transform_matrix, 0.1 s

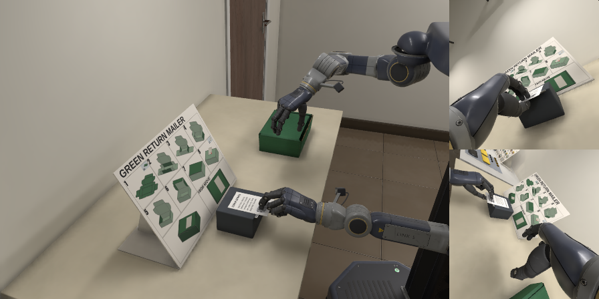R 477 -104 171, 15 9 -99, 85 50 17, 80, tips 15 -1 125, 23 94 126, 6 94 125, -10 40 66, -21 39 60. L 564 184 75, 76 -28 -59, -59 10 -80, 4, tips 15 -42 124, 24 -60 126, 6 -63 125, -10 -40 66, -21 -39 59. Base. Camera 651 974 742, 3 -86 -51, -100 -2 -2
right matrix: -0.510 0.847 0.147 0.477 0.860 0.503 0.088 -0.104 0.001 0.171 -0.985 0.171; gripper: 0.080; thumb: 0.015 -0.001 0.125; index: 0.023 0.094 0.126; middle: 0.006 0.094 0.125; ring: -0.010 0.040 0.066; little: -0.021 0.039 0.060
left matrix: -0.282 -0.588 0.758 0.564 -0.956 0.102 -0.276 0.184 0.085 -0.802 -0.591 0.075; gripper: 0.004; thumb: 0.015 -0.042 0.124; index: 0.024 -0.060 0.126; middle: 0.006 -0.063 0.125; ring: -0.010 -0.040 0.066; little: -0.021 -0.039 0.059
base: 0.000 0.000 0.000

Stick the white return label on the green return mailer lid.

left matrix: -0.281 -0.589 0.757 0.565 -0.956 0.103 -0.275 0.184 0.084 -0.801 -0.592 0.074; gripper: 0.000; thumb: 0.016 -0.051 0.121; index: 0.023 -0.053 0.124; middle: 0.006 -0.057 0.123; ring: -0.010 -0.040 0.063; little: -0.020 -0.039 0.056
